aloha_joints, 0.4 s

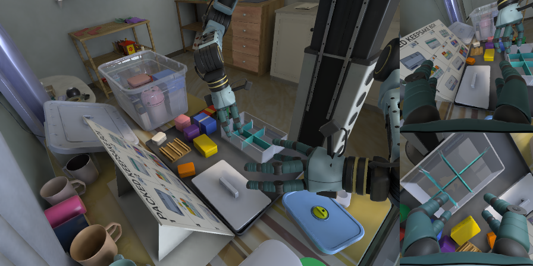R joints 10 32 -46 108 45 -83 -5, 321 -84 95, -11 29 -95, 63 76 15, 60, tips 19 -38 131, 19 38 131, -19 38 131, -19 -38 131. L joints -2 -8 25 91 -113 94 157, 431 131 177, 31 -91 -28, -93 -24 -28, 112, tips 19 66 131, 19 -66 131, -19 -66 131, -19 66 131. Torso joints 759. Base. Camera 688 308 513, -40 -66 -63, -79 60 -12
[-0.034, -0.146, 0.437, 1.583, -1.975, 1.647, 2.742, 1.00, 0.019, 0.066, 0.131, 0.019, -0.066, 0.131, -0.019, -0.066, 0.131, -0.019, 0.066, 0.131, 0.166, 0.554, -0.800, 1.878, 0.782, -1.443, -0.079, 0.54, 0.019, -0.038, 0.131, 0.019, 0.038, 0.131, -0.019, 0.038, 0.131, -0.019, -0.038, 0.131, 0.759, 0.000, 0.000, 0.000]

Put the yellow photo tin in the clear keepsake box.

[-0.034, -0.146, 0.437, 1.583, -1.975, 1.647, 2.742, 1.00, 0.019, 0.066, 0.131, 0.019, -0.066, 0.131, -0.019, -0.066, 0.131, -0.019, 0.066, 0.131, 0.110, 0.568, -0.626, 1.829, 0.934, -1.379, 0.042, 0.54, 0.019, -0.039, 0.131, 0.019, 0.038, 0.131, -0.019, 0.038, 0.131, -0.019, -0.038, 0.131, 0.759, 0.000, 0.000, 0.000]
